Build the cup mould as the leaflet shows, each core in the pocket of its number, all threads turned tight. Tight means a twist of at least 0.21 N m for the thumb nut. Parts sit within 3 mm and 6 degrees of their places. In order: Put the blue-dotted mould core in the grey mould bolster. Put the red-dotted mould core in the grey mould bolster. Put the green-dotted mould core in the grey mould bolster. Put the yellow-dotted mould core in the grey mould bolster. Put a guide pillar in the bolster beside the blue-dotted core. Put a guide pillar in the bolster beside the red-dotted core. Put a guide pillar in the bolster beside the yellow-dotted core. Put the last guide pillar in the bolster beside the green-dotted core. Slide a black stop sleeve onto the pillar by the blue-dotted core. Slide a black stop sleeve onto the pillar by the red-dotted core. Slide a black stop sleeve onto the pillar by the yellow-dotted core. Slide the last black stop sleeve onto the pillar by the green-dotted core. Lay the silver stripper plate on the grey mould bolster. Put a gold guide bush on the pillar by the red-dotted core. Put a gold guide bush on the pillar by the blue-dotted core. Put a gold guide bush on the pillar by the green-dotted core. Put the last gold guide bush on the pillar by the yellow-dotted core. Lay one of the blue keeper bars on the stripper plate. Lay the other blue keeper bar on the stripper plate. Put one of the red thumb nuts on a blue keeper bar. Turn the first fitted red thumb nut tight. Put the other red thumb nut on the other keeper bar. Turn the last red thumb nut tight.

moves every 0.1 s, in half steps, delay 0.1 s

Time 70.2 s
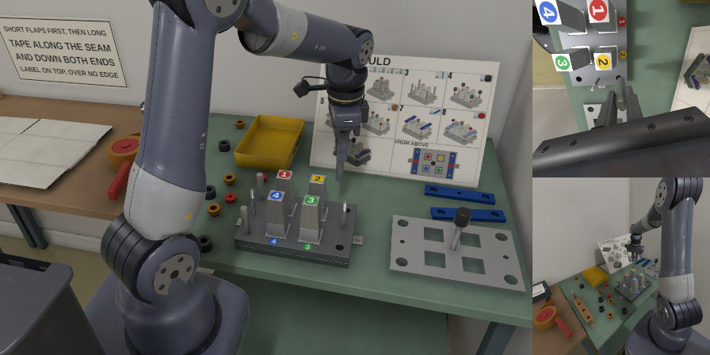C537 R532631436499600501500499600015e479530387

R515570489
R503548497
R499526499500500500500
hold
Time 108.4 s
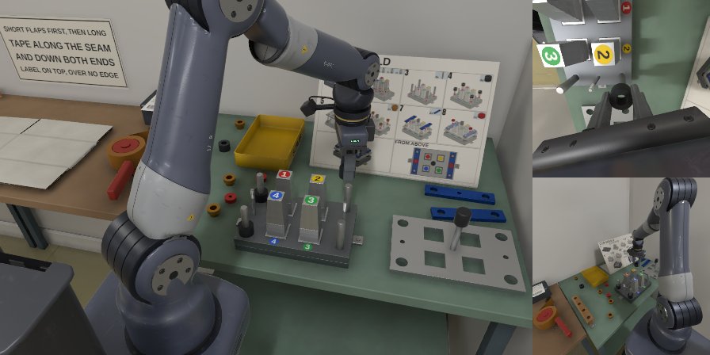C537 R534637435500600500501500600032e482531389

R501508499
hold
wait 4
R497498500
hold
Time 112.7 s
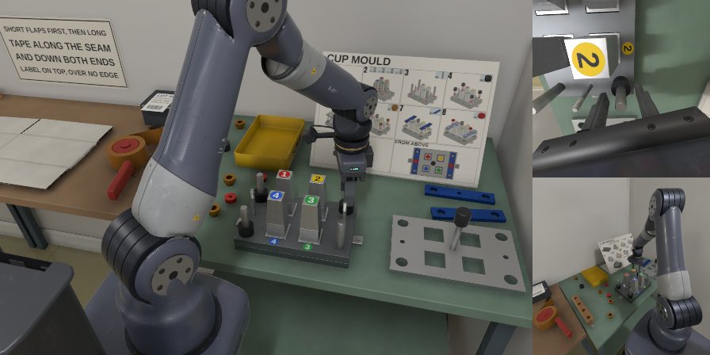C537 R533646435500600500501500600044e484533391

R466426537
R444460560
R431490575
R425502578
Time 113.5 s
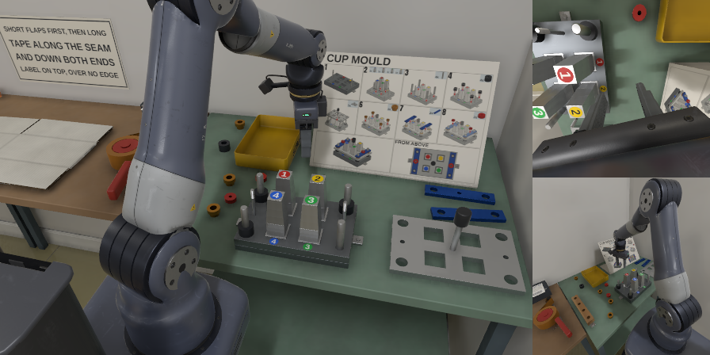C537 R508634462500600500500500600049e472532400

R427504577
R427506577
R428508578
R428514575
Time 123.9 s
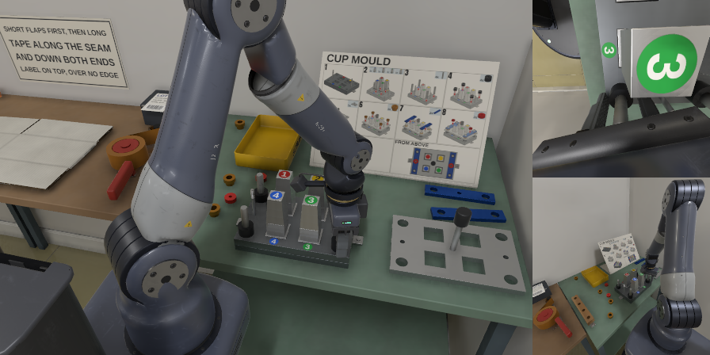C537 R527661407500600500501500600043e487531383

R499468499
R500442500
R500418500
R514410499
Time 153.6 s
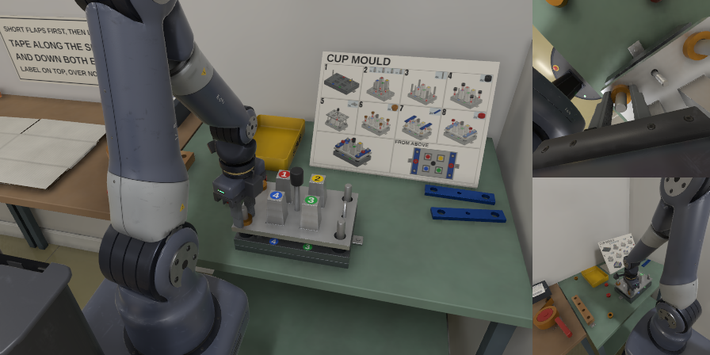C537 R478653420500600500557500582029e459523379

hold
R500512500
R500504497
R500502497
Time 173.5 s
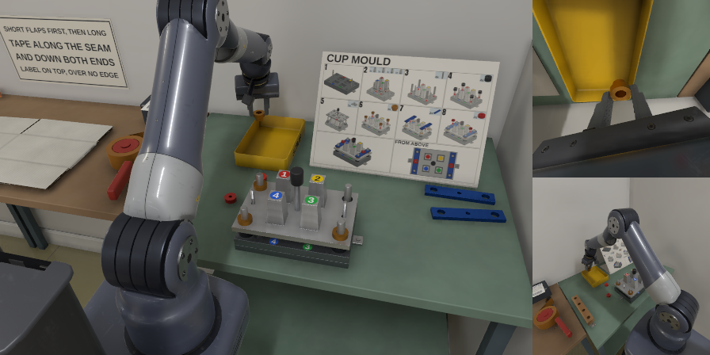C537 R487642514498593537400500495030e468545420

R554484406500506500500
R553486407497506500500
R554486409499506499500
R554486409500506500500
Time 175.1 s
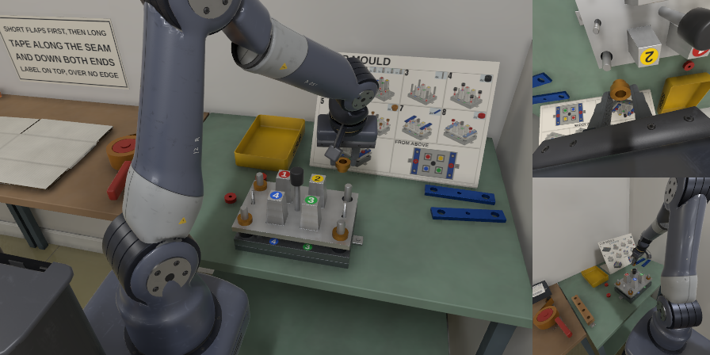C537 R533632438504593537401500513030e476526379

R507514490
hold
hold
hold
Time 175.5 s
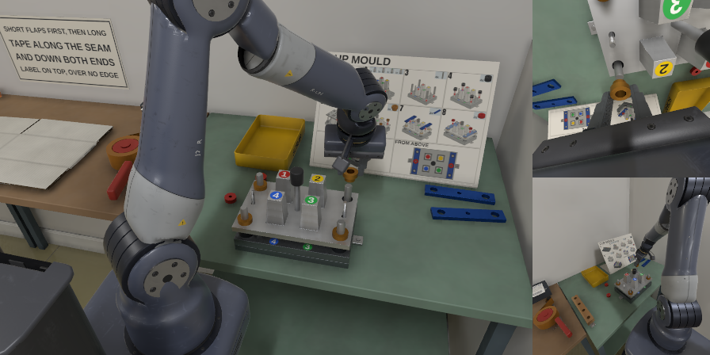C537 R535635436505593536401500513030e477527379

hold
hold
R499500501
hold
R499500501
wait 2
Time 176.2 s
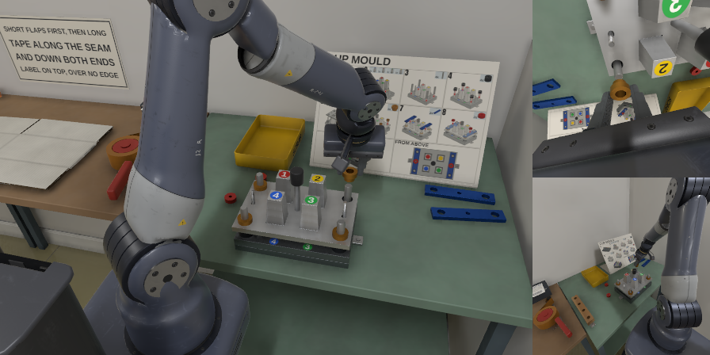C537 R534635437505593536401500513030e477527379

R499508499
R497518497
R497520497501500499500
R500518497
R500512497
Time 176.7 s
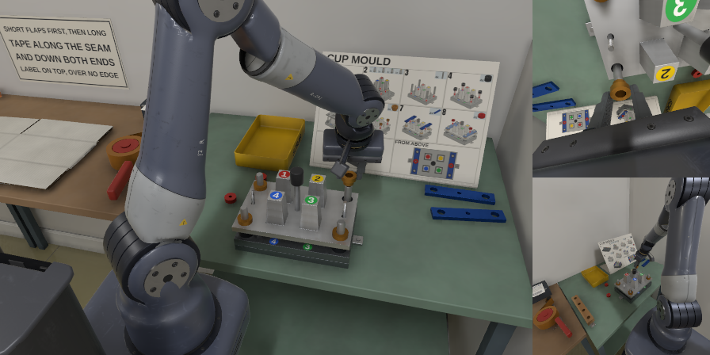C537 R534638436506593537401501513030e479528380

R499510499
hold
hold
hold
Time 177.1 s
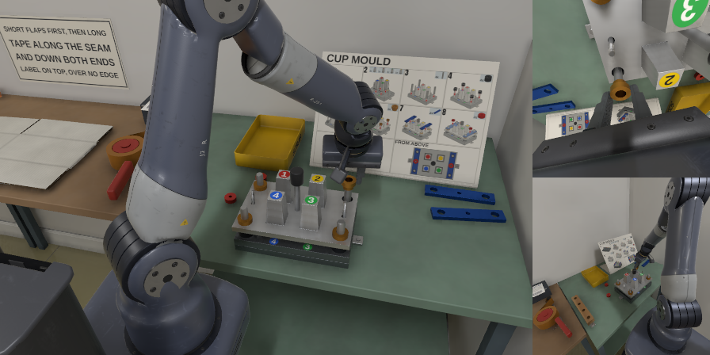C537 R534640436506593537401501513030e480528381

R500516500
R499534499
R499536499
R500526497500496500500
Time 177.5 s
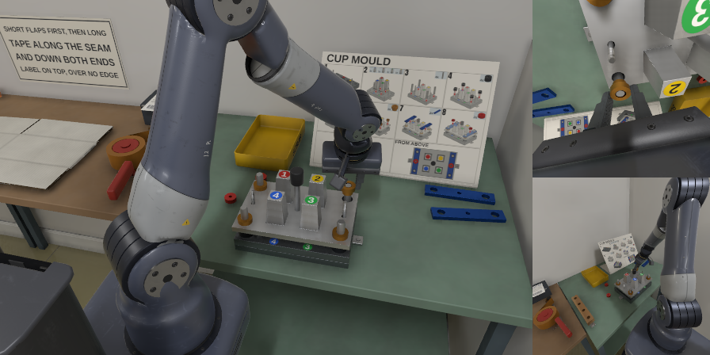C537 R534646436506593537401501513030e483530383

R499518499500484500500
R497510500500470500500
R497504500500464500500
R499502499500464500500
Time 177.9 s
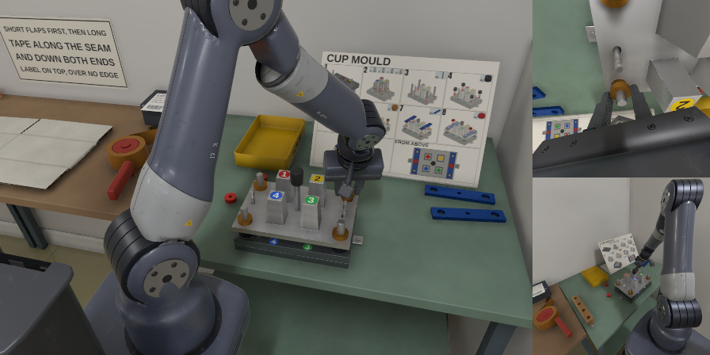C537 R534648436499593537400501495030e487532384

R497504497500464500500
R497506497500466500500
R499506499500478500500
R499508499
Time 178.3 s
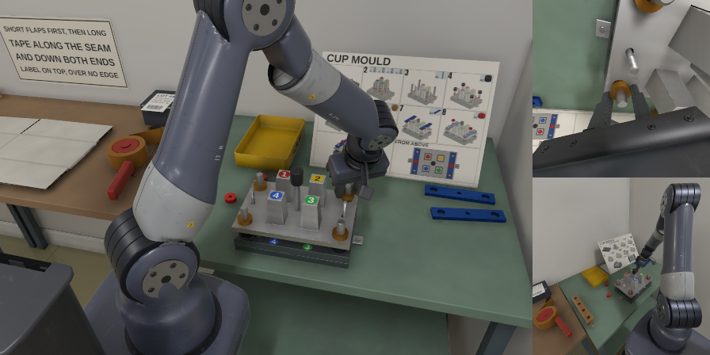C537 R534649436490593536404501472030e490533385

hold
hold
hold
R499514499
R499524499
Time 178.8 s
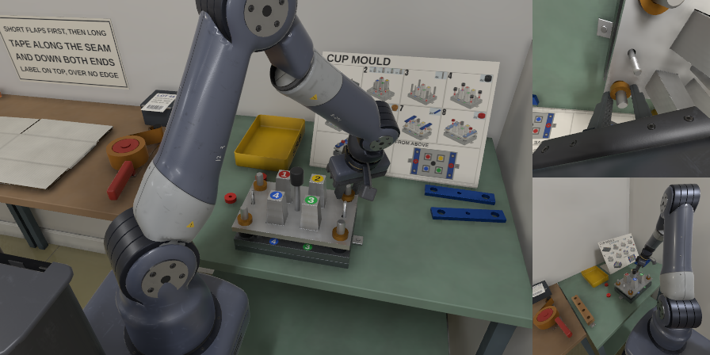C537 R534650436490593537404501472030e490534385

R499528499
R499528499
R499526499
R499524499496500502500
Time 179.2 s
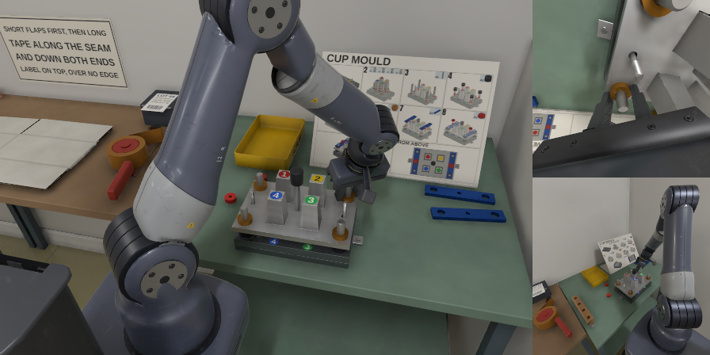C537 R534651436490592537404501472031e491534385

hold
R497522500
R497520500
R499512499
R499502499
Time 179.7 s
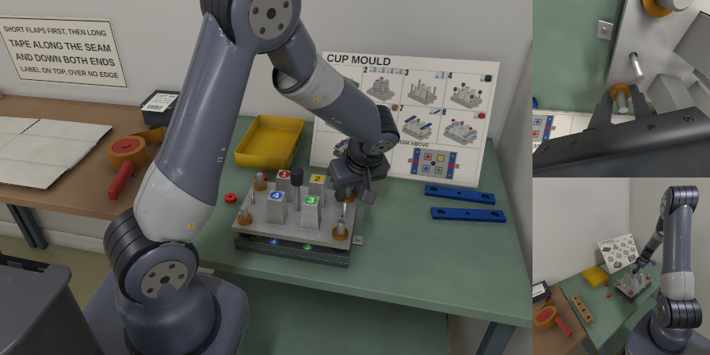C537 R534651436490593537404501472030e491534385

R499500499
R499500499497500500510
R499500499500500500508
R499500499500500500500
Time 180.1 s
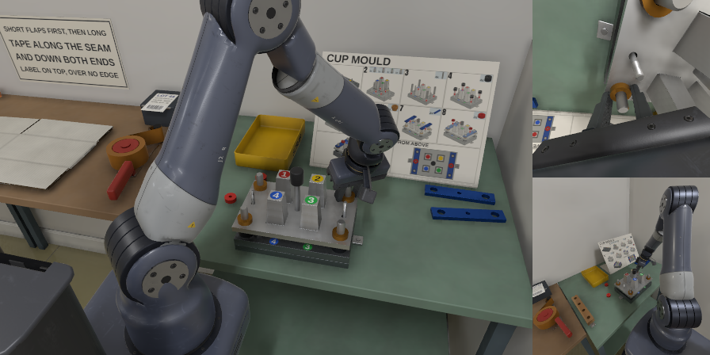C537 R534651436490593536404501472038e491534385

hold
R500498500497500500500
R501498499493500499500
R500496497489500498500
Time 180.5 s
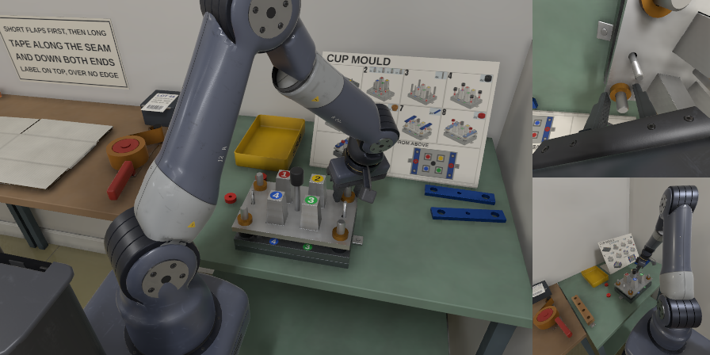C537 R534651436490594534404500472038e491534386

R500492497483500495500
R500490497476500491500
R501488496470500491500
R501488496470500491500
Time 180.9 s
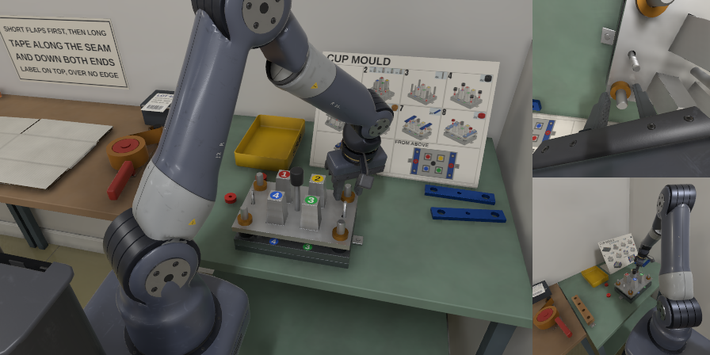C537 R534649435495598517404500472038e488533388

R501490496474500493500
R501490496480500495500
R501494496487500496500
R500496497491500498500
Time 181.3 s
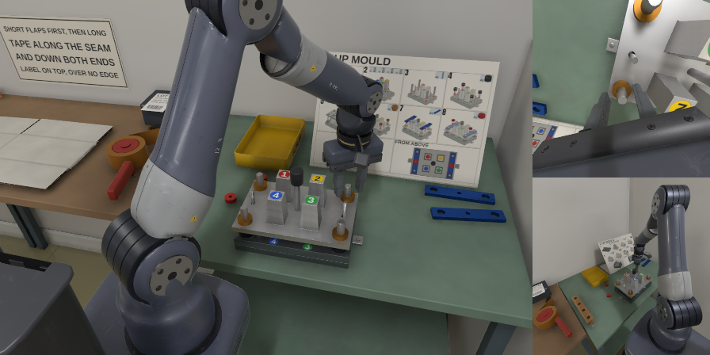C537 R534647435500600502404500472038e486534391

hold
hold
hold
R500500500500500500483
hold
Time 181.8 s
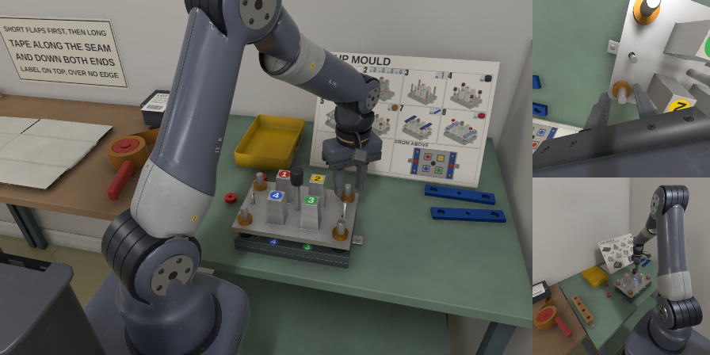C537 R534647434500600500404500472037e486534392

hold
hold
hold
hold
R499504499
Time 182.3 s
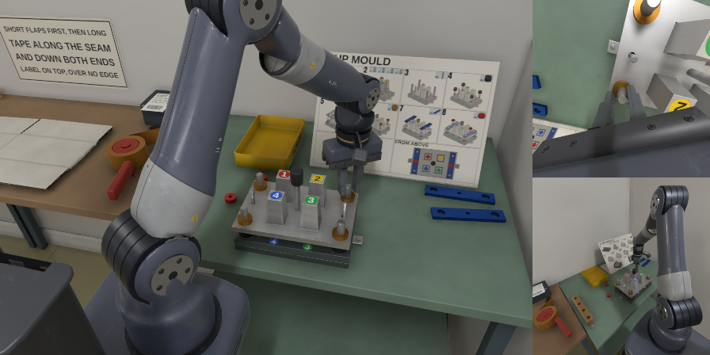C537 R534647435500600500404500472021e486534392

R499514499
R499522499
R501526499
R500526497
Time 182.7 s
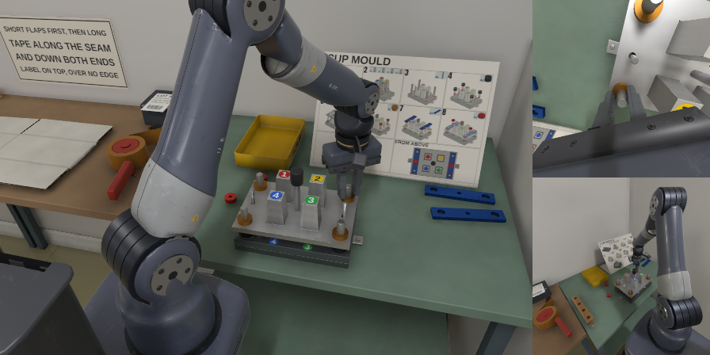C537 R534650435500600500404500472021e487535393

R500532497
R500534497
hold
hold
R500510497
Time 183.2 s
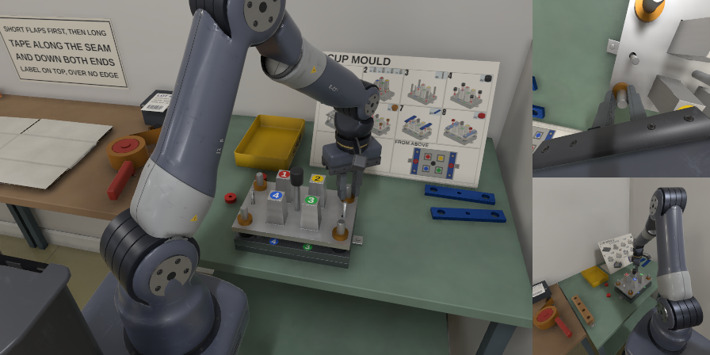C537 R534650435500600501404500472021e488535393

R500488497497500500523
R506450497499498499500
R515420498500492500500
R540444498500480500500
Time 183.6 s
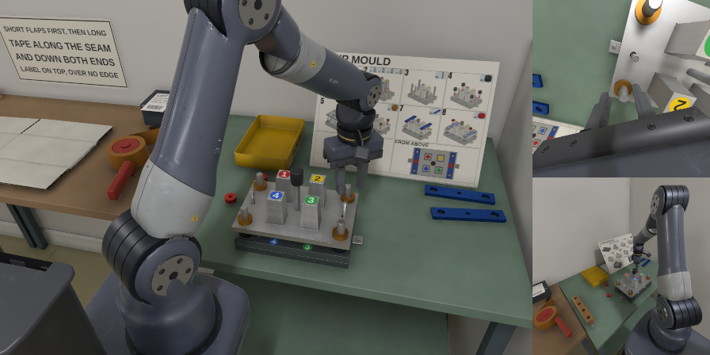C537 R536641434500600500405500469044e484533390

R562490500500470500500
R574514500500466500500
R574516500500464500500
R574516500500464500500
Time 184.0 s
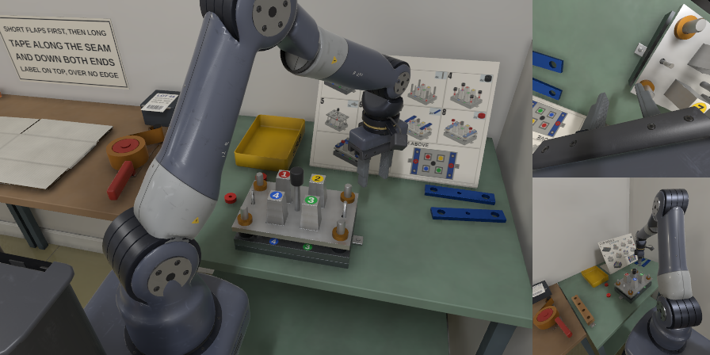C537 R551641435500600500415500447044e493538392

R574518500500464500500
R574518500500464500500
R572516499501464499500
R574516500501464499500
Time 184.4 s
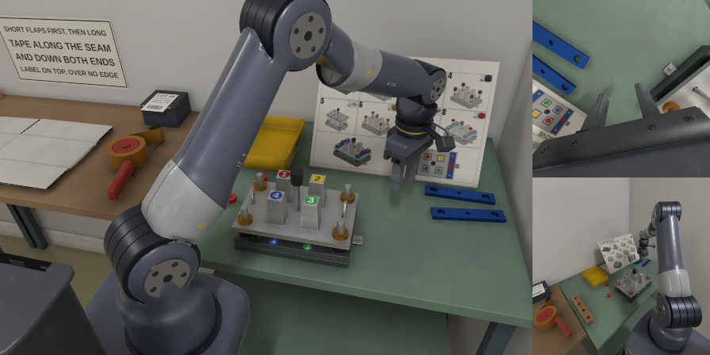C537 R567645435500600500433500426044e504547395

R572516499500466500500
R572518499499466499500
R572516499500466497500
R572516501501464499500
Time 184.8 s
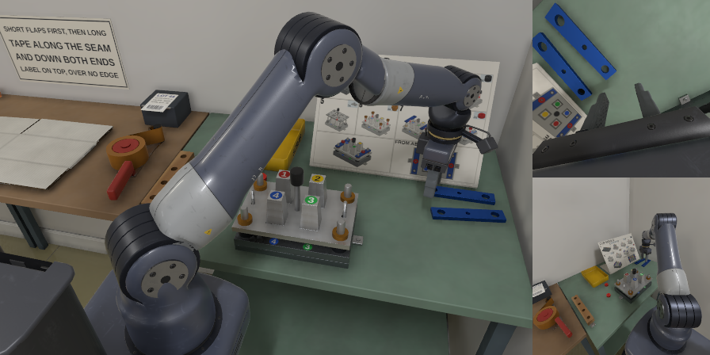C537 R583649435500600500455500411044e515558397

R574518500500464500500
R574522500500464500500
R571528500500466500500
R552540499501476499500
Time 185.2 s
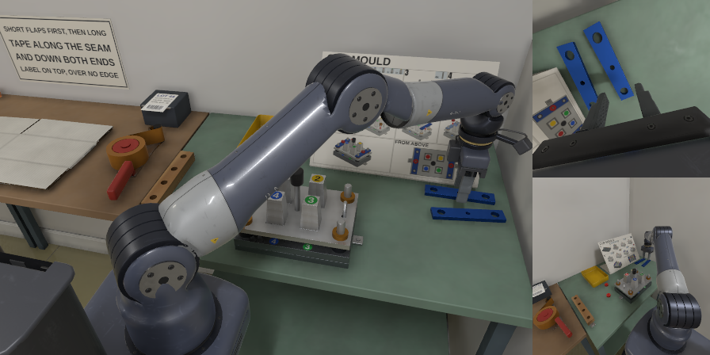C537 R599654436499600500480500402044e526577398

R530548500501486499500
R511536500501492499500
R503522500
hold
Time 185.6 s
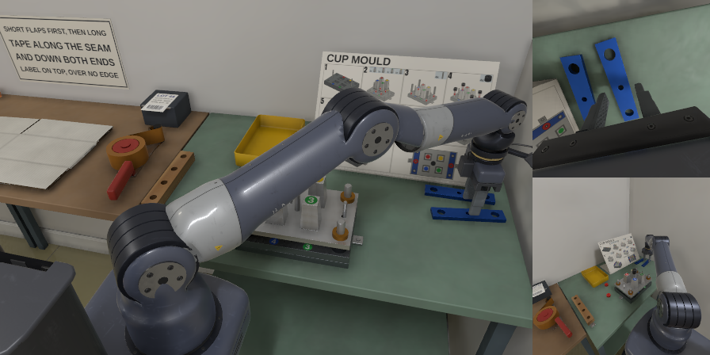C537 R603662436500600500488500401044e529586399

hold
hold
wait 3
R496498499
hold
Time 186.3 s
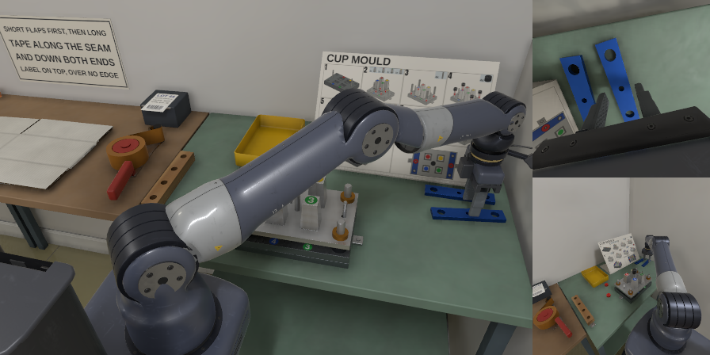C537 R603662436500600500487500401044e529585399

hold
R499498499
hold
R499500499
R499510499
R497520500
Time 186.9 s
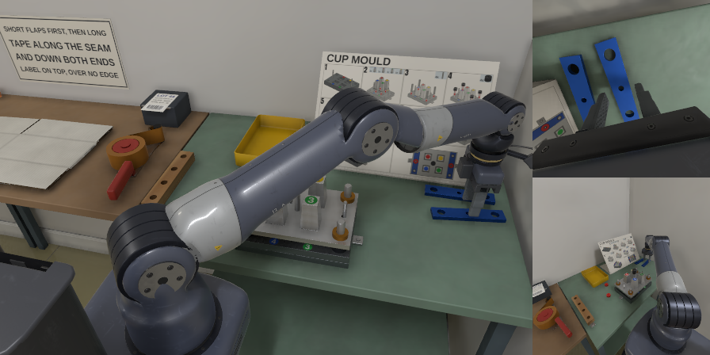C537 R603662436500600500487500401044e529586399

R497526500
R499526499
R499518499
R499510499
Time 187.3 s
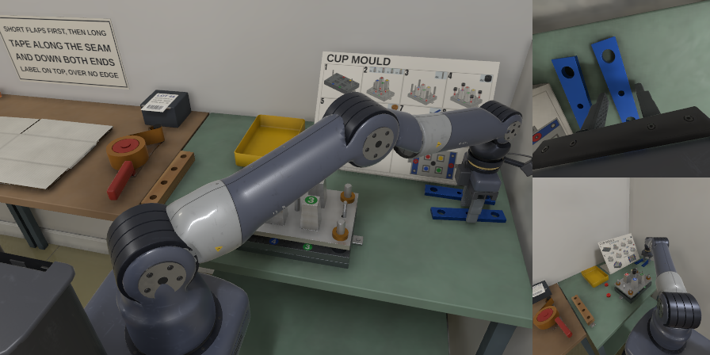C537 R603668436500600500487500401044e530588399

hold
hold
R499498499500500500460
R499498499500500500460
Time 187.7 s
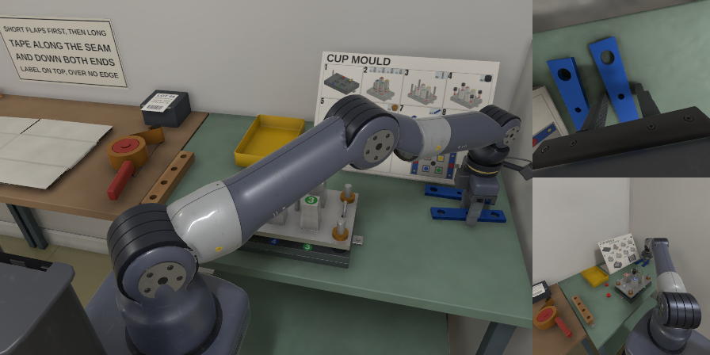C537 R603669436500600500487500401044e530589399

R497498500500500500460
R497498500500500500464
hold
hold
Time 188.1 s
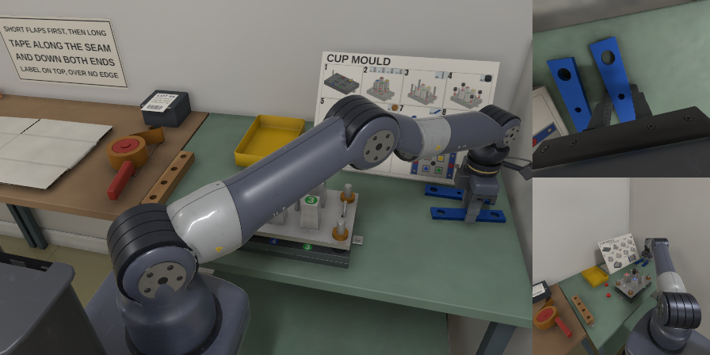C537 R603669436500600500487500401031e530589399

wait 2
R494476500500502500500
R484454499500506500500
R457436499500516497500
R429428497500526500500
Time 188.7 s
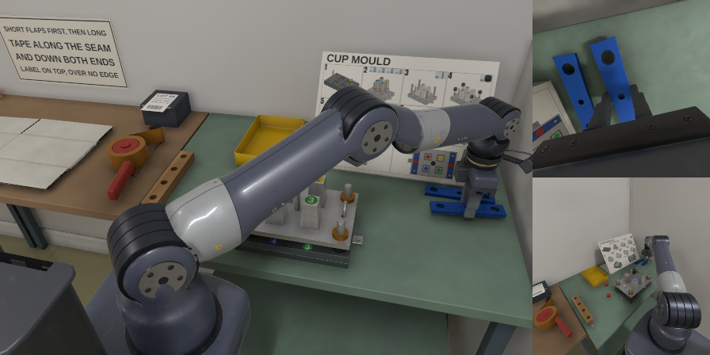C537 R599662436500600500481500402031e526579399

R412424498500534500500
R409428498500536500500
R408432499500536500500
R407430498499538501500
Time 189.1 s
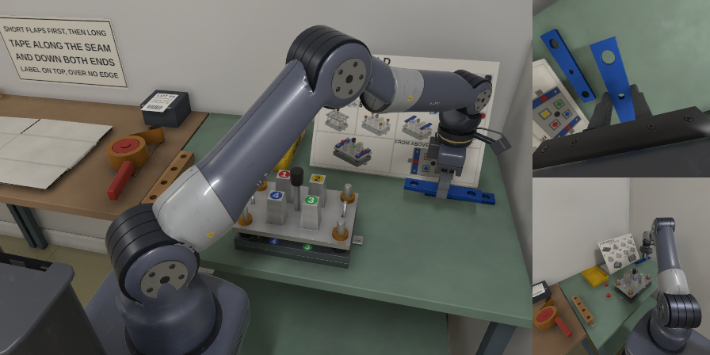C537 R580647436501600500457501410031e512555396

R407430498499536501500
R409432498500536500500
R409438498501536501500
R407442498501538501500
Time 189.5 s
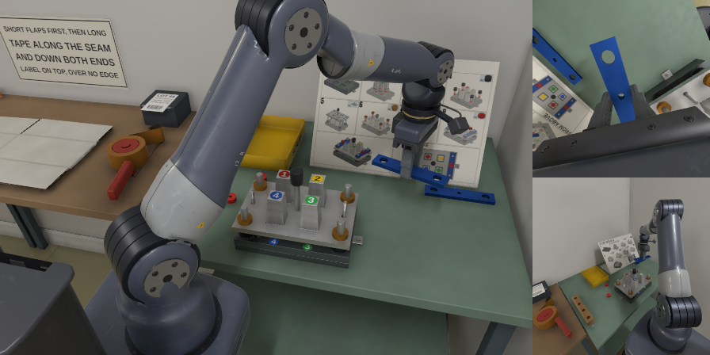C537 R560633435501600500434501425031e496539392

R405450500499538501500
R407458498499538501500
R407466498500538500500
R407472498500538500500
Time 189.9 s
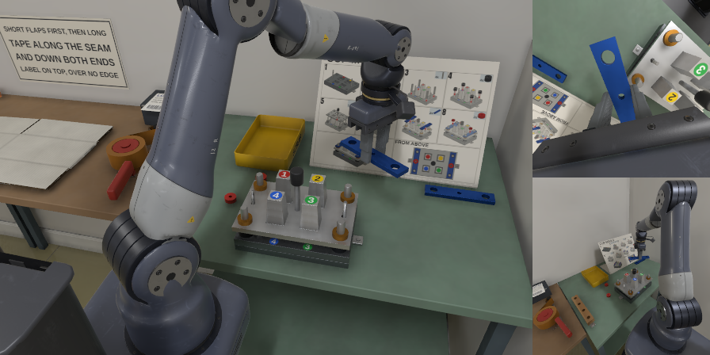C537 R540624435501600500415501447031e480530386

R408480499500536503500
R408486499501538501500
R407492498500538500500
R407498498500536500500
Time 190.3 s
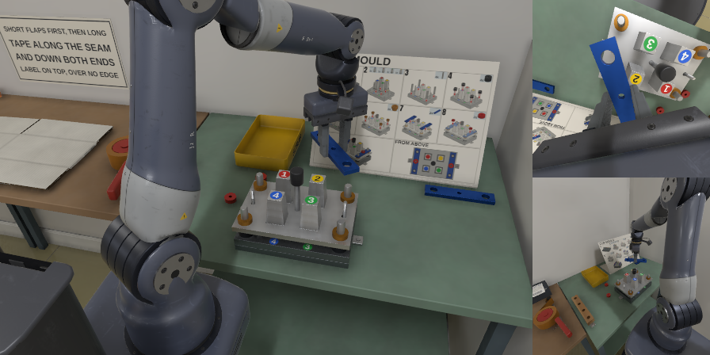C537 R520621434501600500404501473031e467524379

R407502498501538501500
R408506499501538501500
R408506499499538501500
R408510499499538501500
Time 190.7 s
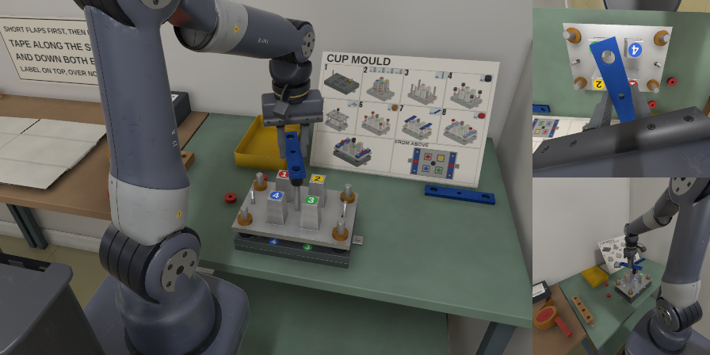C537 R499622434501600500400501501031e458522373

R411528499501536501500
R419548499501532501500
R443560499501522501500
R473562500501512501500
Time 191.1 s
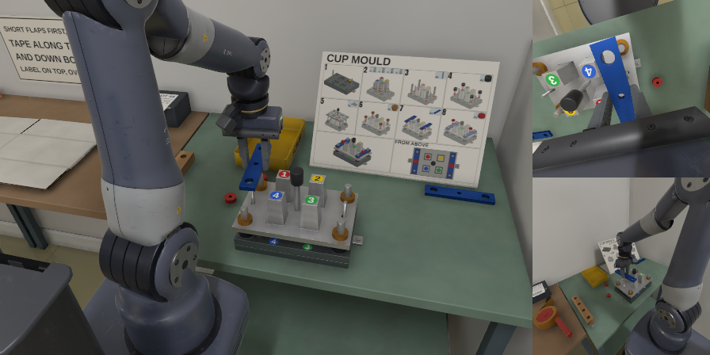C537 R483631434500600500403500524031e455522372

R492546500
R499526499
hold
hold
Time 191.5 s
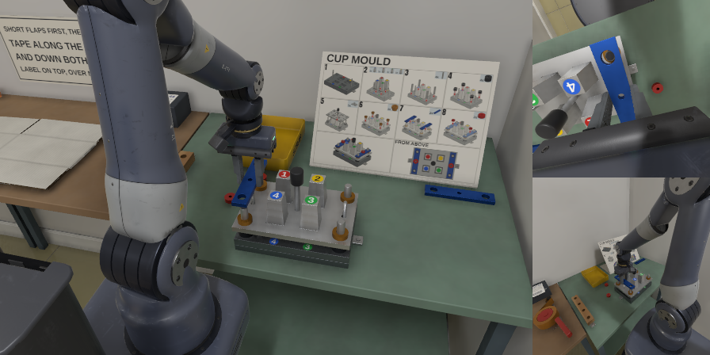C537 R481638433500600500403500526031e457522376

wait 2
R501500501
R503500500
R503500500
hold
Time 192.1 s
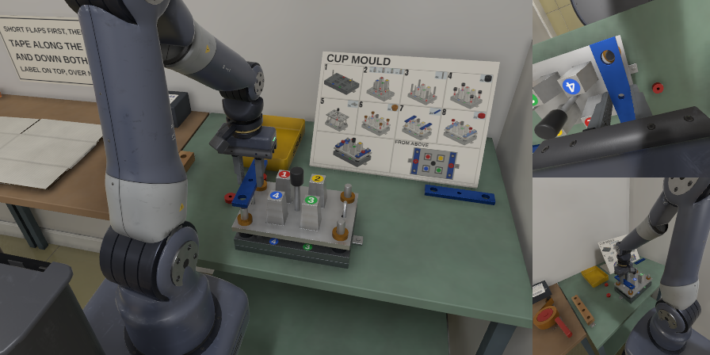C537 R482638434500600500403500526031e457523377

hold
R501510499
R501520499
R500522500
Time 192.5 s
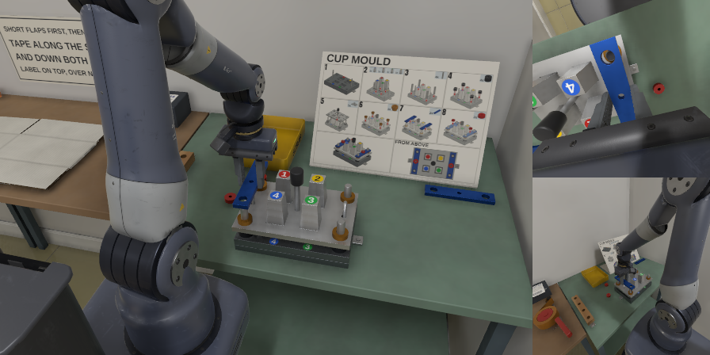C537 R482641434500600500403500526031e458523379

R500518500499500499500
R500514500
R500510500
R501504499
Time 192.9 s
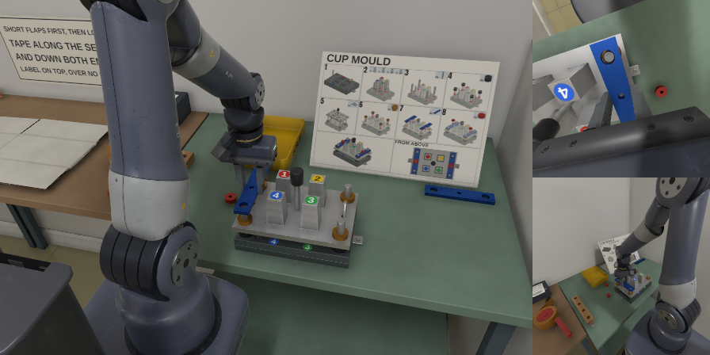C537 R482644434500600500403500526031e459524382

hold
hold
R501514499
R501530499
R501530499
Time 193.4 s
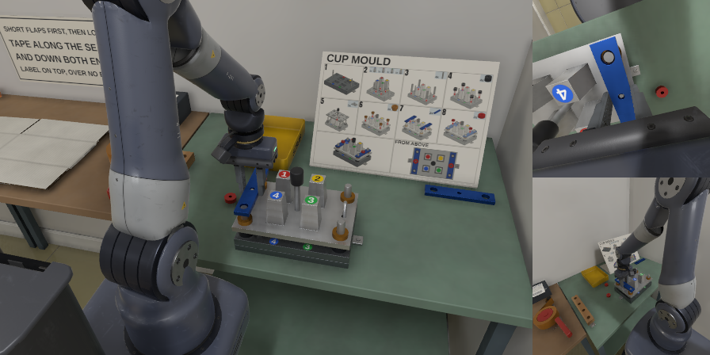C537 R482647434500600500403500526031e460524384

R500518500
hold
R500502497
hold
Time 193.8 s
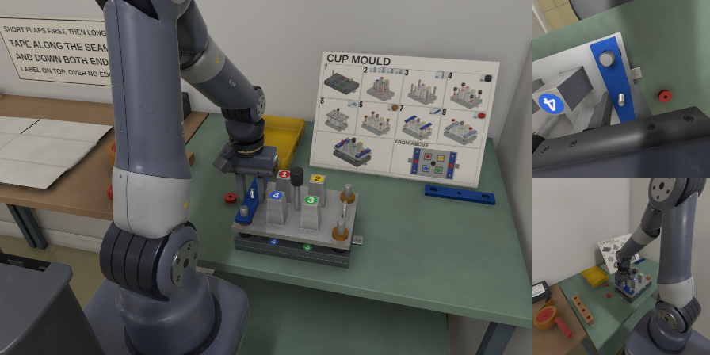C537 R482650434500600500403500526031e461525386

hold
R501502499500502500510
hold
R500502500500500500500
hold
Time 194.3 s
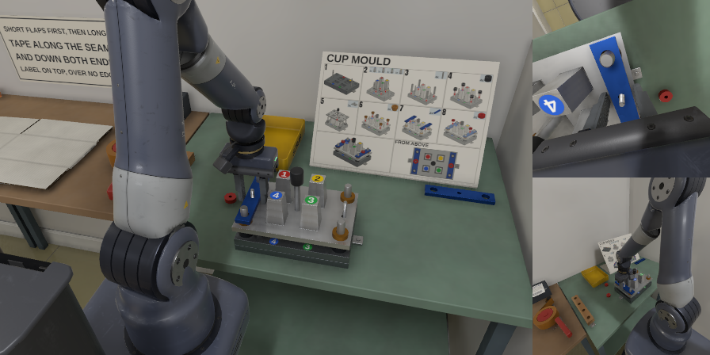C537 R482650434500600500404500527041e461525386

R500488500
R501468499
R503442500
R507418501500502500500
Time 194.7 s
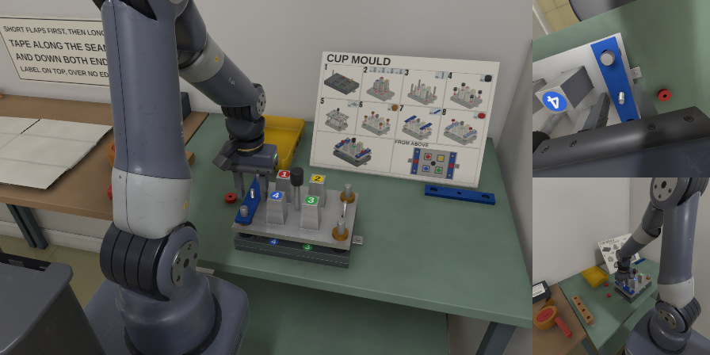C537 R482646434500600500404500526041e459524381

R523408502500510500504
R544412505501518501500
R567430510503524500500
R584452512503530500500
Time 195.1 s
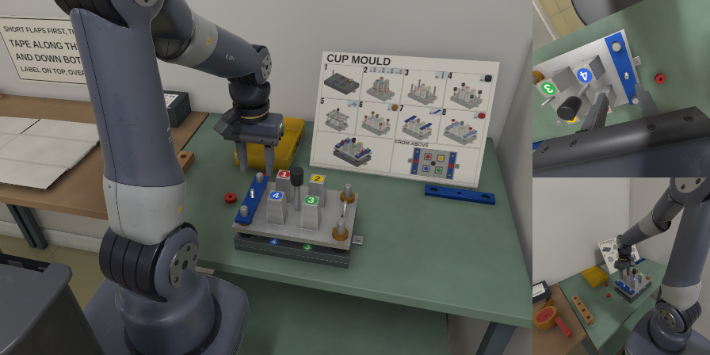C537 R489627435500600501406499535045e456522372

R595470515504534501500
R595482515504536501500
R595488515504536498500
R595490515504536498500
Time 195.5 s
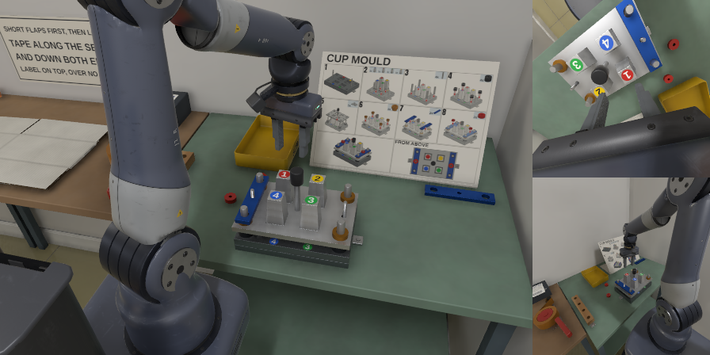C537 R506621438499600504416497555045e462523376

R595492515504536498500
R595498515504534498500
R595504515504534498500
R594510513504536498500
